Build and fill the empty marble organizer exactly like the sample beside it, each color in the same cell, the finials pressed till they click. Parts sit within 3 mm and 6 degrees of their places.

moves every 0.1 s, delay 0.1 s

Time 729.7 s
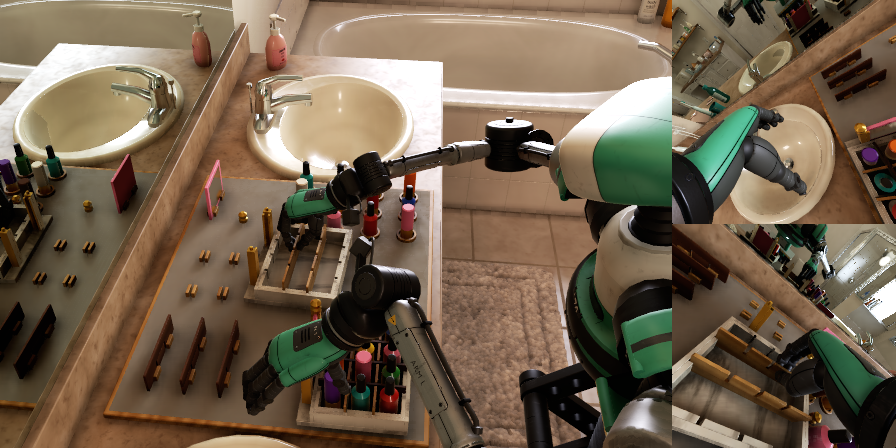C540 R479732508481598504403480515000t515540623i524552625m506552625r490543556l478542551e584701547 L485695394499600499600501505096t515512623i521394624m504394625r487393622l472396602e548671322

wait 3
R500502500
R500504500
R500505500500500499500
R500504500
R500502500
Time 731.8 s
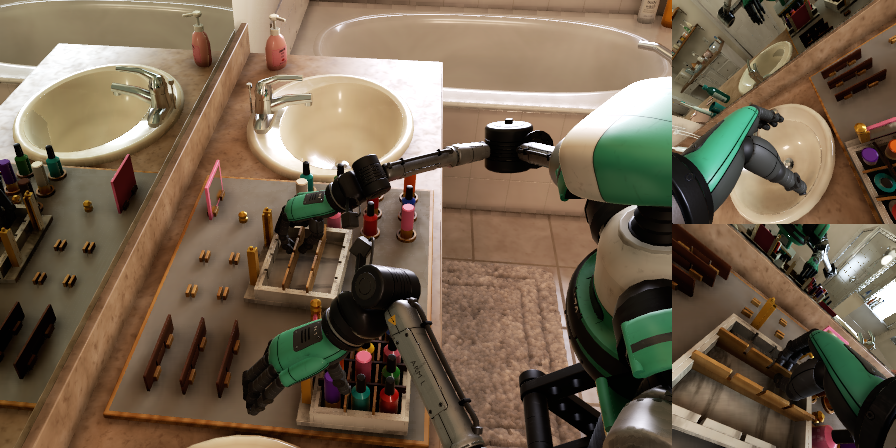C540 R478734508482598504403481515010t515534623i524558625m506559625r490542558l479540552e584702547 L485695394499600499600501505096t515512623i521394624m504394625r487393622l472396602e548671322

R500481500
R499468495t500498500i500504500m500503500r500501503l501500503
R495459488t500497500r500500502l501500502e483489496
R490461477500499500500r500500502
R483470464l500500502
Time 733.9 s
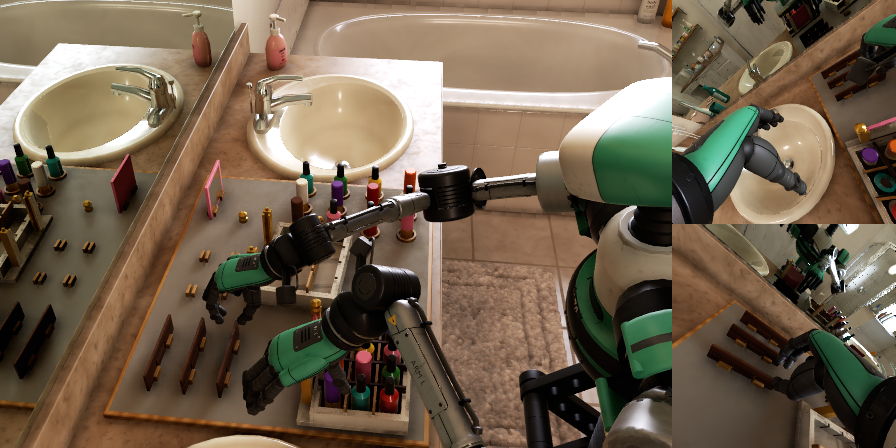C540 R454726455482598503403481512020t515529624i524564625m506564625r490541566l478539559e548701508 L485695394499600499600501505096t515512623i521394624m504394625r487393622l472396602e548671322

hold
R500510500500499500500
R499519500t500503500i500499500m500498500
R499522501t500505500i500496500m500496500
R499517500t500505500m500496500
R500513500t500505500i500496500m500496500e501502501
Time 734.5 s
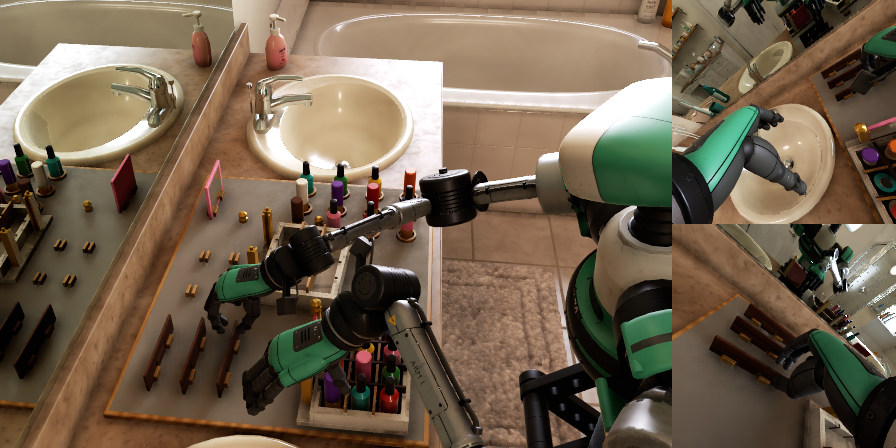C540 R453733455482598503402481511013t515533624i524562625m506561625r490541566l478539559e549704508 L485695394499600499600501505096t515512623i521394624m504394625r487393622l472396602e548671322

R501508500t500505500i500496500m500496500
Rt500505500i500496500m500496500
Rt500505500i500496500m500495500
Rt500505500i500496500m500495500
R500500500t500500499i500496501m501500500
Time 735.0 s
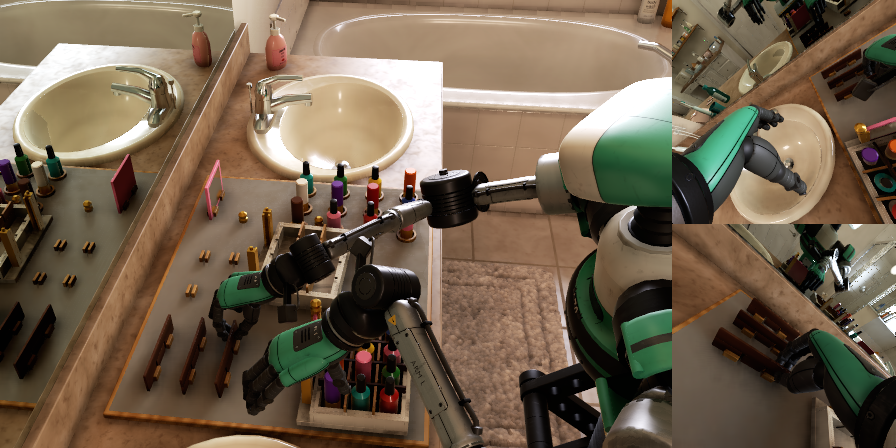C540 R453736455481598503402481511002t515538625i524556625m506555626r490541566l478539559e550705509 L485695394499600499600501505096t515512623i521394624m504394625r487393622l472396602e548671322

Rt501511497i499497499m500496498
Rt503530486i497488494m499487492r500500498l501501498
Rt506544474i495480489m498479487r500500497
Rt508547468i495477487m498476484r500500497l501500497
Rm498476485r500500497l501500498
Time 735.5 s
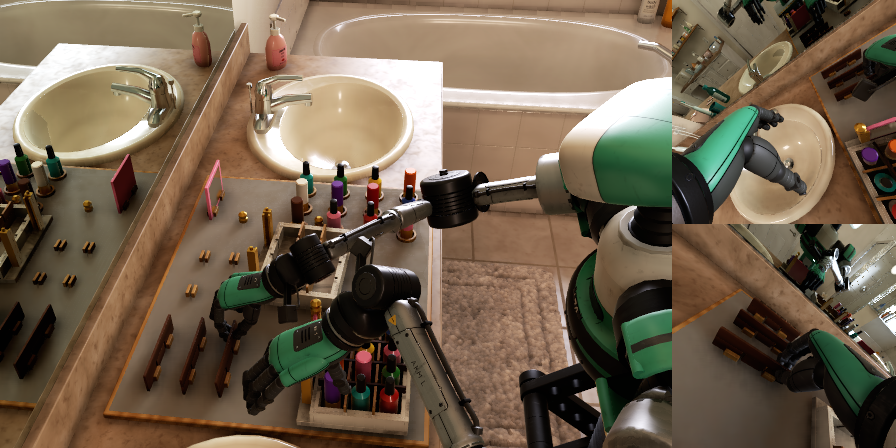C540 R454736455482598503402481511000t515542624i524554625m506555625r490541563l479540557e550705509 L485695394499600499600501505096t515512623i521394624m504394625r487393622l472396602e548671322

R499499500t508545469i495477487r500500497l500500498
Rr500500497l500500498
Rl500500498
Rr500501497l500501498
hold
R499497500t508544470r500501498l500501498
R499487500
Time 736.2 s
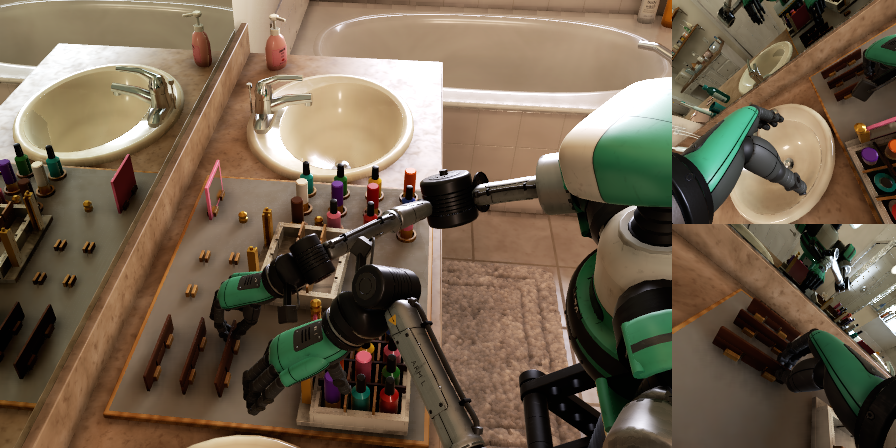C540 R454736455482598503402482511000t515542624i524555625m506555625r490541558l478540553e550705509 L485695394499600499600501505096t515512623i521394624m504394625r487393622l472396602e548671322

R499476500500499500500m498476484r500501498l500501498
R500468501500494501500
R502467503500488501500
R503467507500484501500
R504469509500482501500
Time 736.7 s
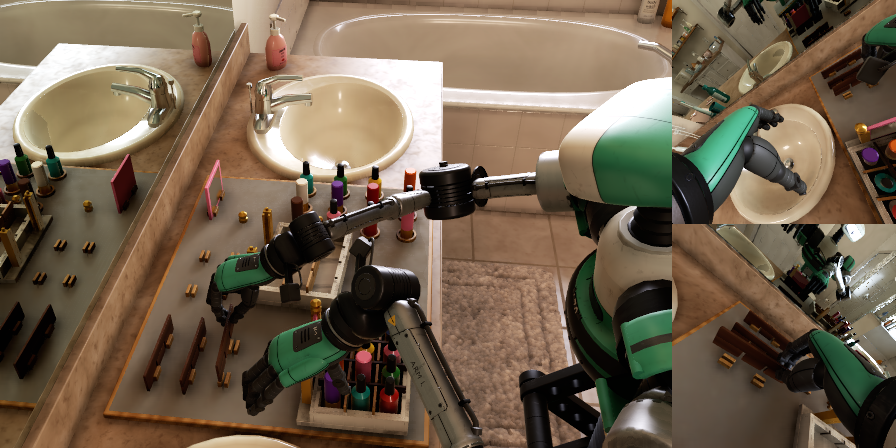C540 R454725456481598502402481503000t515542624i524554625m506555625r490542556l478542551e549701511 L485695394499600500600501505096t515512623i521394624m504394625r487393622l472396602e548671322

R505472513500481501500
R506474516500481501500
R508478520500481500500
R509481523500480500500
R510486526499480501500e513493523
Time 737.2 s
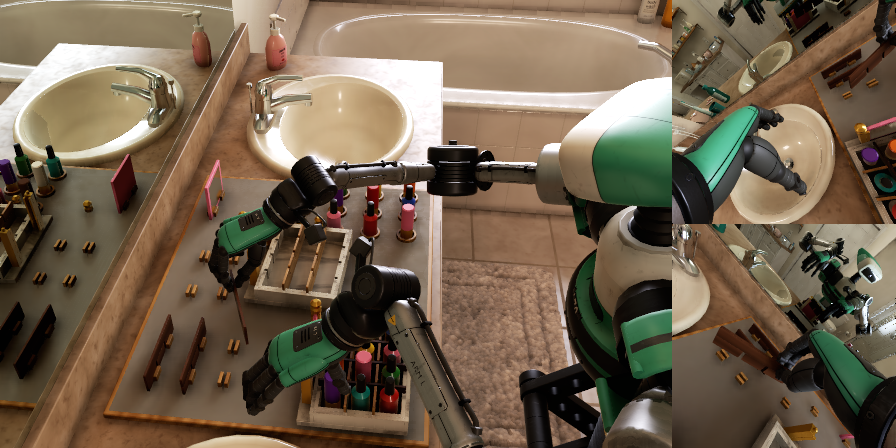C540 R456711462480598495407480470000t515542624i524554625m506555625r490542556l478542551e552697521 L485695394499600500600501505096t515512623i521394624m504394625r487393622l472396602e548671322

R510490528499481501500
R511494529500481501500
R511498529500481500500
R511500529499481500500
R511500529499481500500
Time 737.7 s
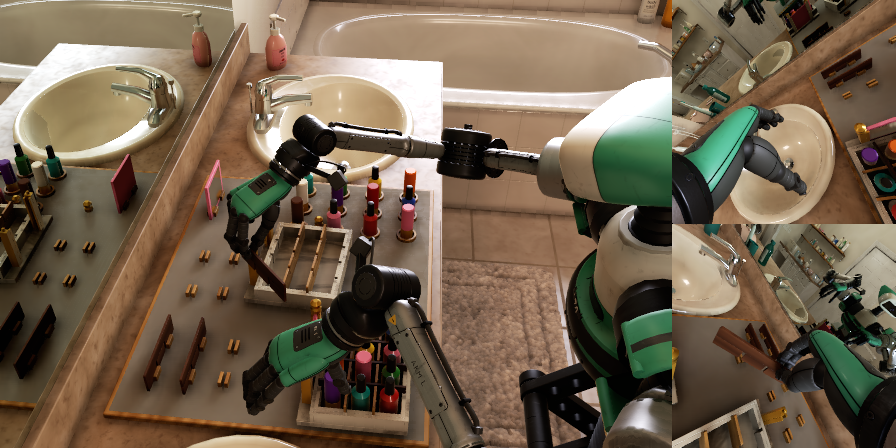C540 R462706477482598488423478440000t515542624i524554625m506555625r490542556l478542551e559695531 L485695394499600500600501505096t515512623i521394624m504394625r487393622l472396602e548671322

R511501529500480501500
R511502529500480501500
R511505529499481500500
R510507528499481500500
R509511526500480500500
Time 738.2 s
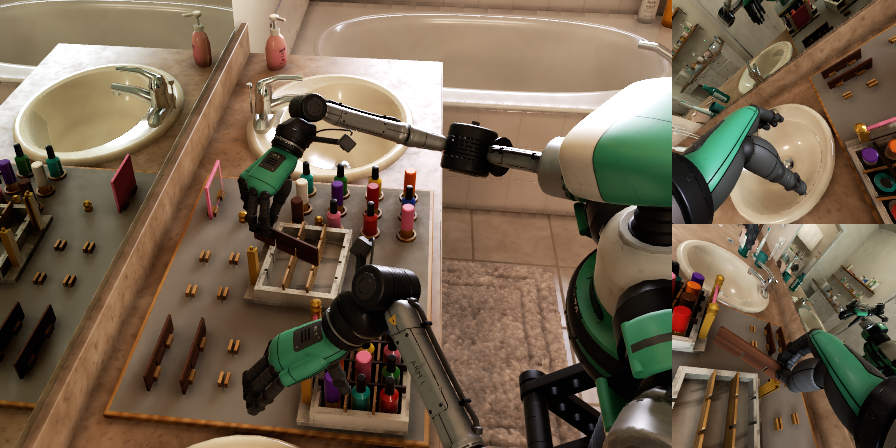C540 R468707491486597480449476418000t515542624i524554625m506555625r490542556l478542551e561695534 L485695394499600500600501505096t515512623i521394624m504394625r487393622l472396602e548671322

R508515524500480501500
R507520519500481501500
R505524514500482500500
R502524507500488500500
R501519503500495500500
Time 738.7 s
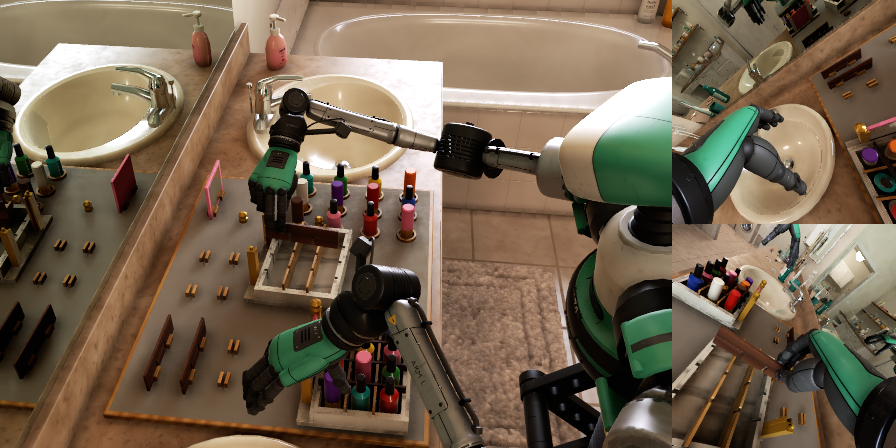C540 R472716503493597475480474405000t515542624i524554625m506555625r490542556l478542551e557693529 L485695394499600499600501505096t515512623i521394624m504394625r487393622l472396602e548671322

R501511501
hold
R500500500
hold
hold
hold
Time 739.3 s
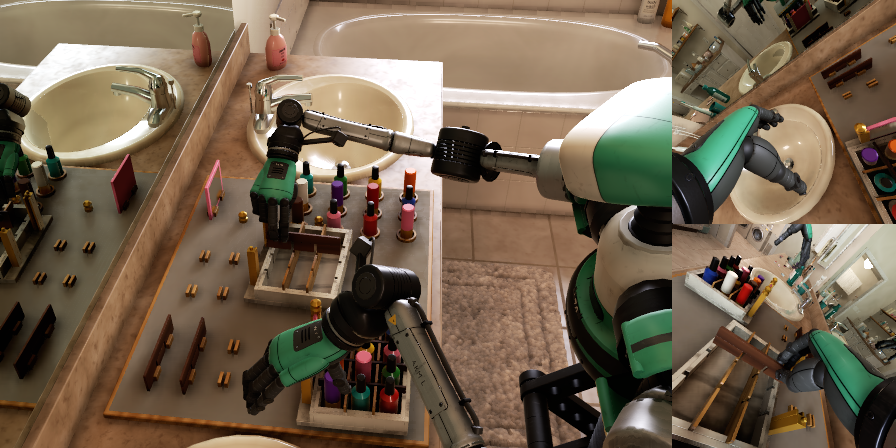C540 R472722503494597475484474405000t515542624i524554625m506555625r490542556l478542551e556694528 L485695394499600499600501505096t515512623i521394624m504394625r487393622l472396602e548671322

R501501500503500499500
R501502501505500498500
R501504501
R500505500501500499500
R500506500
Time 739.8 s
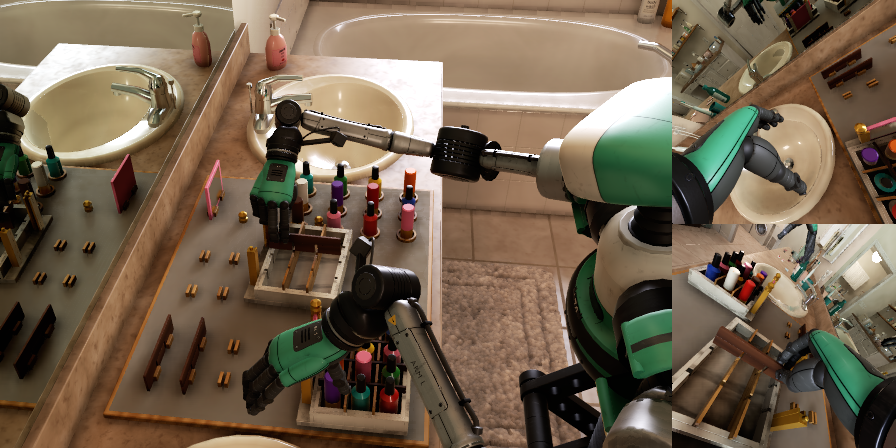C540 R472723504496598479484479404000t515542624i524554625m506555625r490542556l478542551e555693527 L485695394499600499600501505096t515512623i521394624m504394625r487393622l472396602e548671322

R500505500
R500505500
R500504500t508543471
hold
hold
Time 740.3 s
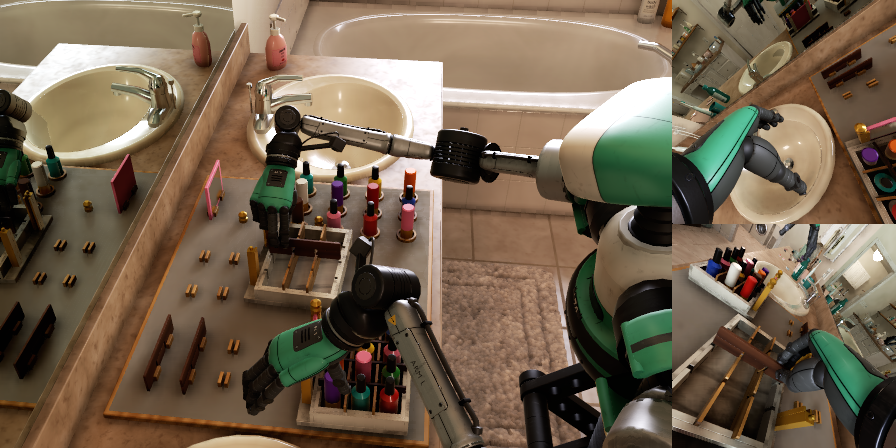C540 R472726504496598479484479404000t515542624i524554625m506555625r490542556l478542551e555694527 L485695394499600499600501505096t515512623i521394624m504394625r487393622l472396602e548671322

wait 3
R501501500
R501504500
R501505500
R500505500
R500504500
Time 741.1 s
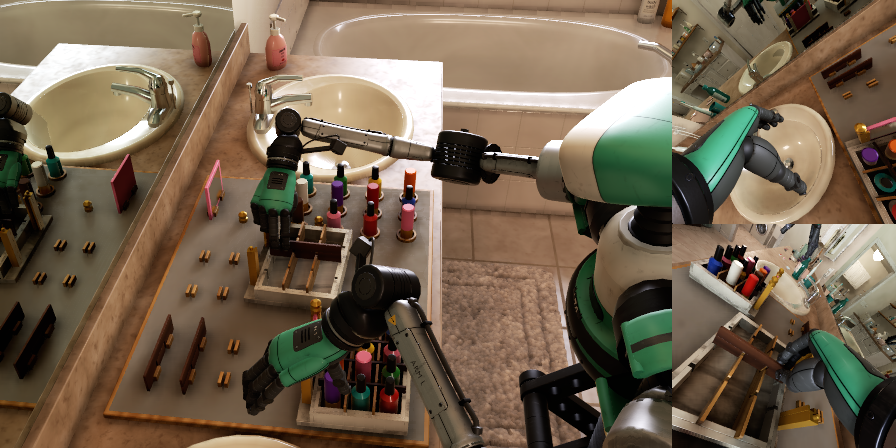C540 R473727504496598479484479404000t515542624i524554625m506554625r490542556l478542551e556695527 L485695394499600499600501505096t515512623i521394624m504394625r487393622l472396602e548671322

R500504500
hold
hold
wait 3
R501502500
R501505500
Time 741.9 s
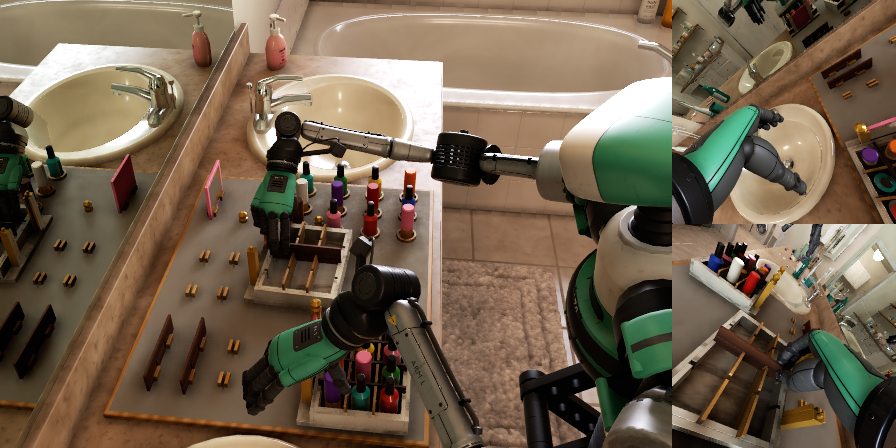C540 R472729504496598479484479404000t515542624i524554625m506554625r490542556l478542551e556695527 L485695394499600499600501505096t515512623i521394624m504394625r487393622l472396602e548671322

R500509500500500501500
R500510499
R500509499
R500505500
R500502500
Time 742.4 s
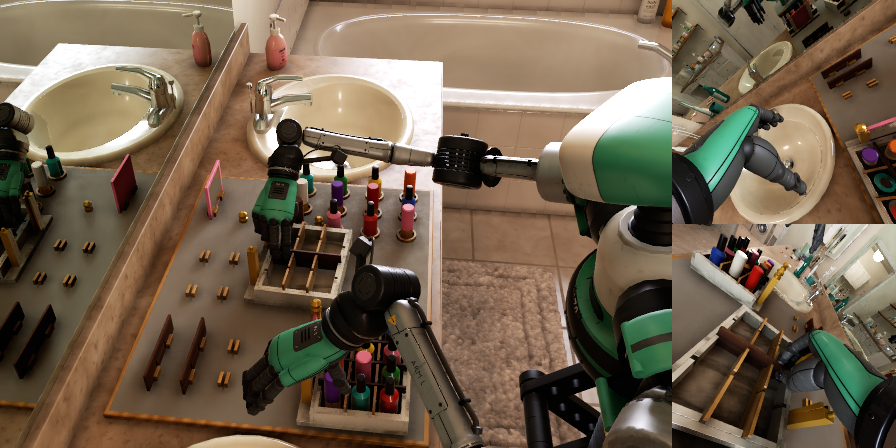C540 R472733504495598479484479404000t515542624i524554625m506554625r490542556l478542551e556697527 L485695394499600499600501505096t515512623i521394624m504394625r487393622l472396602e548671322

Rt508543472m498475483
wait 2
Rt503524489i497488495m499487493
Rt500501500i500500501m501500500
Rt500499500i500501500m500501500
Rt500499500i500501500m500501500
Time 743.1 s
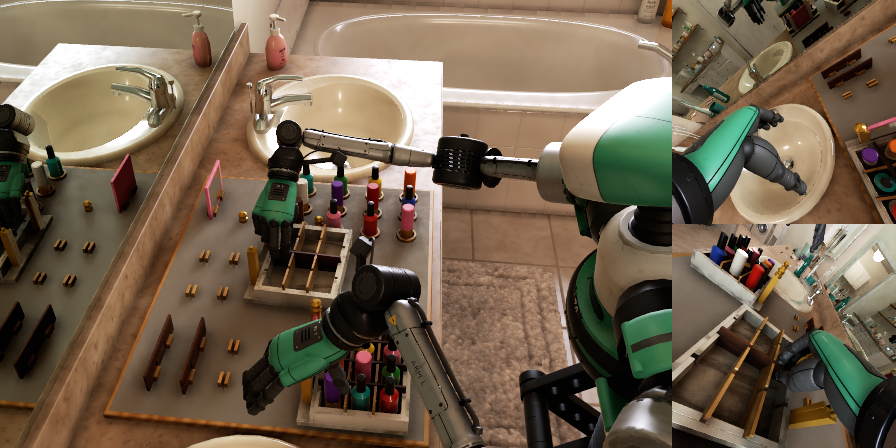C540 R472733504495598479484479404000t515541624i523555626m506555625r490542556l478542551e556697526 L485695394499600499600501505096t515512623i521394624m504394625r487393622l472396602e548671322

Rt500499499i500502499m500501499
Rt500498499i500502499m500502499
Rt500492500i500507500m500507500r500500503l500499503
Ri500506500m500506500r500499503
Rt500495500i500502500m500502500r500498507l501498506
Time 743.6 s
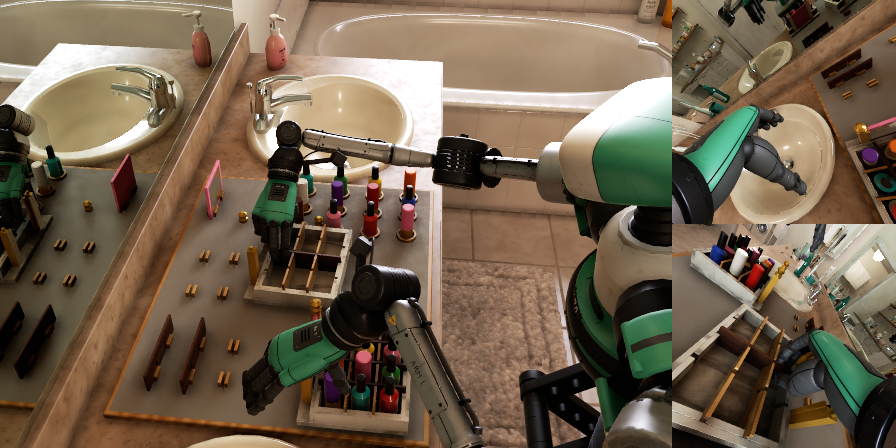C540 R472734504496598479484479404008t515536624i524559625m506559625r490542557l478541551e556698526 L485695394499600499600501505096t515512623i521394624m504394625r487393622l472396602e548671322

Rt500499500i500499500m500499500r500500504l501499504
R500493500r500500504l500500503
R501482500l500500502
R500471499501503500500t500498500i500503500m500503500r500500502e502490508
R499466497501508500500r500500502
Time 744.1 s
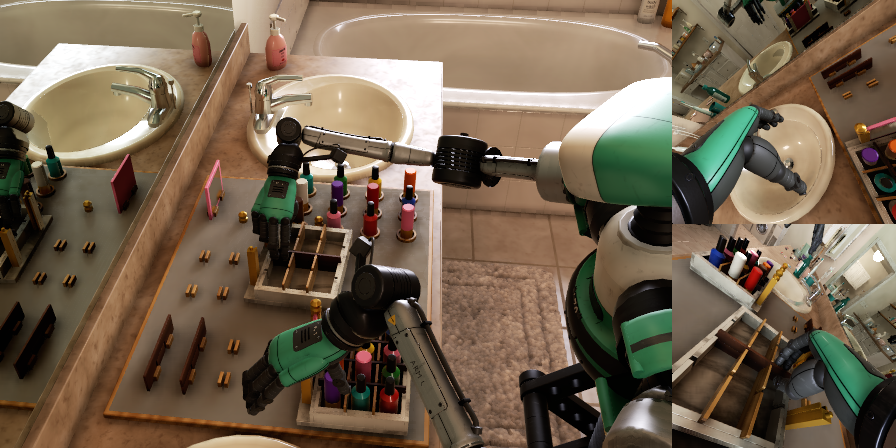C540 R472730504496598479484479404014t515532624i524561625m506561625r490541564l478540557e556697527 L485695394499600499600501505096t515512623i521394624m504394625r487393622l472396602e548671322

R497467493500513500500l501500501
R494470488499517500500r500499501
R490475482500518500500r500499501
R487481477500519500500l500500501
R485488474500519500500
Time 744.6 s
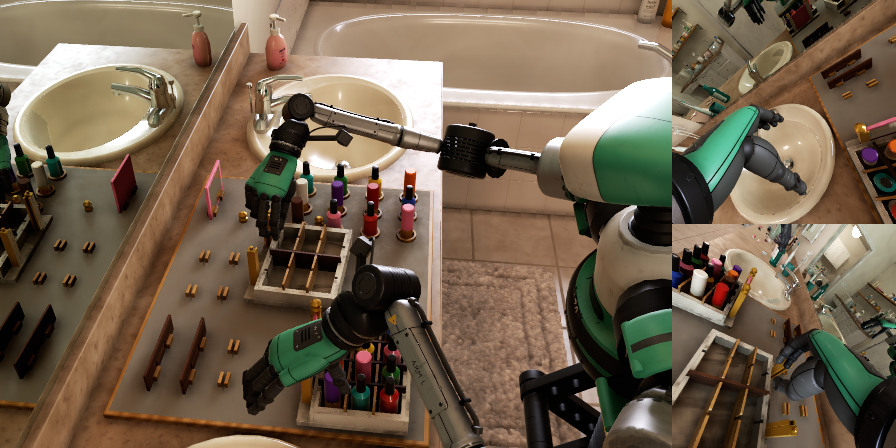C540 R470715499491598482462480410019t514530624i524564625m506564625r490540566l479539559e560695532 L485695394499600499600501505096t515512623i521394624m504394625r487393622l472396602e548671322

R485494472500519500500
R484498471500519500500
R484502471500519500500
R483504471500518500500e494499493
R483505471500518500500
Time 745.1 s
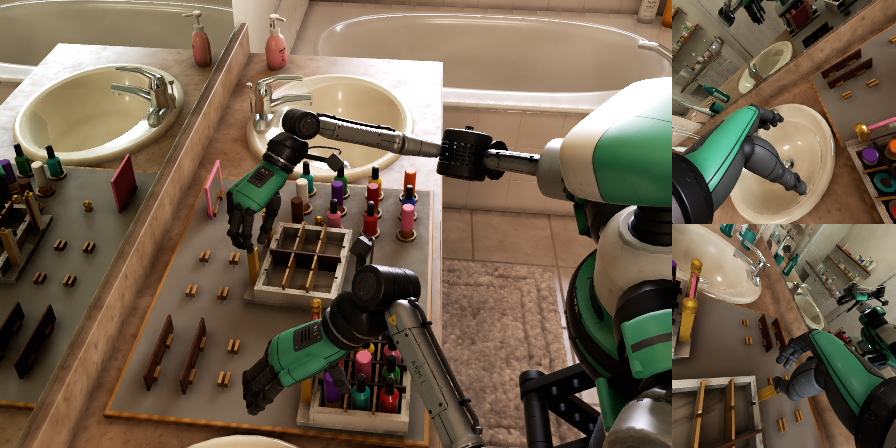C540 R461712485486598487433481428019t514530624i524564625m506564625r490540566l479539560e558696530 L485695394499600499600501505096t515512623i521394624m504394625r487393622l472396602e548671322

R484504471500519500500
R484505471500519500500
R484504471500519501500
R483504472500519501500
R483505471500519500500
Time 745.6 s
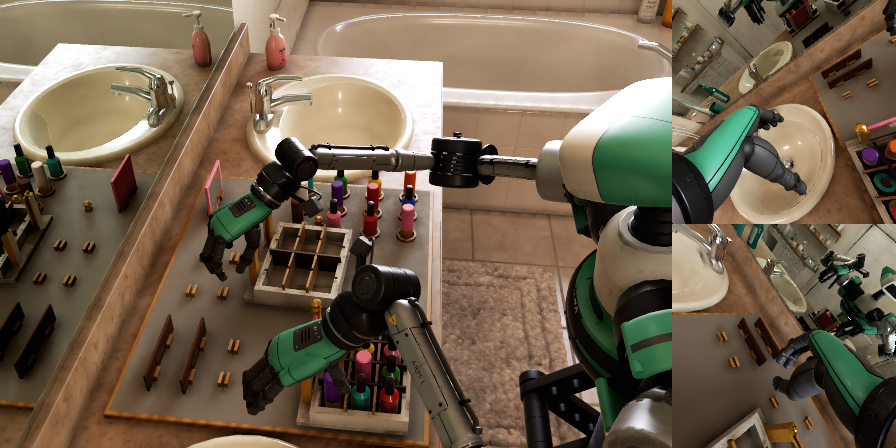C540 R452715470483598493413482454019t514530624i524564625m506564625r490540566l479539560e553695523 L485695394499600499600501505096t515512623i521394624m504394625r487393622l472396602e548671322

R483506472500519500500
R484507472500519500500
R484508472500519500500
R485511473500519500500
R485513474500519500500
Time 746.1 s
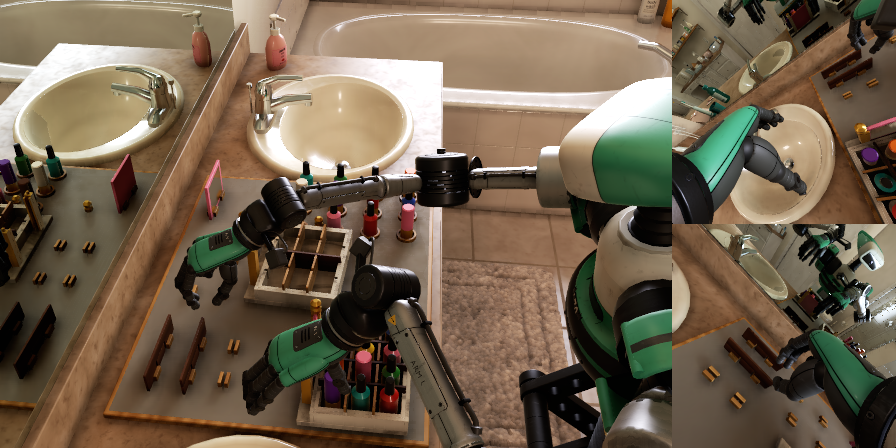C540 R443718455482598499403482486019t514530624i524564625m506564625r490540566l479539560e545693507 L485695394499600499600501505096t515512623i521394624m504394625r487393622l472396602e548671322

R488516479500517500500
R492517486500512500500
R496513494500508500500
hold
hold
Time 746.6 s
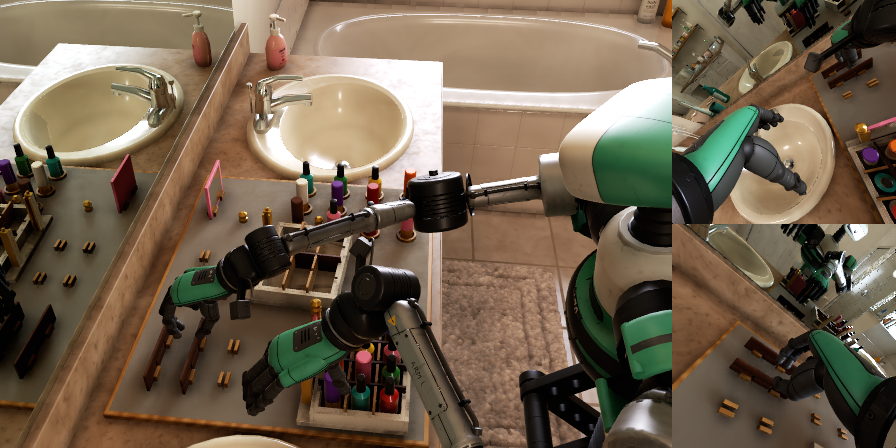C540 R438725446482598503402481511019t514530624i524564625m506564625r490540566l479539560e541692490 L485695394499600499600501505096t515512623i521394624m504394625r487393622l472396602e548671322

R501500500
hold
hold
hold
R500510500500499500500
R499520500t501502500i500498500m500498500
